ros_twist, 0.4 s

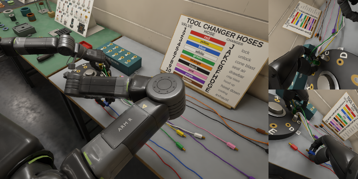R 409 -51 53, 1 -2 -100, 97 -25 2, 12, tips 15 31 124, 24 58 125, 6 58 125, -10 43 55, -22 42 50. L 577 87 68, 30 -1 -95, -54 82 -18, 23, tips 15 -28 125, 24 -66 126, 6 -66 125, -10 -40 64, -21 -40 58. Base. Camera 53 -390 645, 60 33 -73, 49 -87 0

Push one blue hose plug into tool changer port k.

right_twist: {linear: {x: 0.043, y: -0.008, z: 0.072}, angular: {x: -0.53, y: -0.22, z: 0.37}}
right_gripper: {position: 0.000}
right_thumb: {thumb_x: -0.001, thumb_y: -0.004, thumb_z: 0.003}
right_index: {index_x: -0.001, index_y: 0.004, index_z: 0.001}
right_middle: {middle_x: 0.000, middle_y: 0.000, middle_z: 0.000}
right_ring: {ring_x: 0.000, ring_y: 0.000, ring_z: 0.000}
right_little: {little_x: 0.000, little_y: 0.000, little_z: 0.000}
left_twist: {linear: {x: -0.001, y: -0.001, z: 0.014}, angular: {x: 0.00, y: 0.00, z: 0.00}}
left_gripper: {position: 0.027}
left_thumb: {thumb_x: -0.001, thumb_y: -0.003, thumb_z: -0.001}
left_index: {index_x: 0.000, index_y: 0.003, index_z: 0.000}
left_middle: {middle_x: 0.000, middle_y: 0.004, middle_z: 0.000}
left_ring: {ring_x: 0.000, ring_y: 0.000, ring_z: 0.000}
left_little: {little_x: 0.000, little_y: 0.000, little_z: 0.000}
cmd_vel: {linear: {x: 0.000, y: 0.000}, angular: {z: 0.000}}
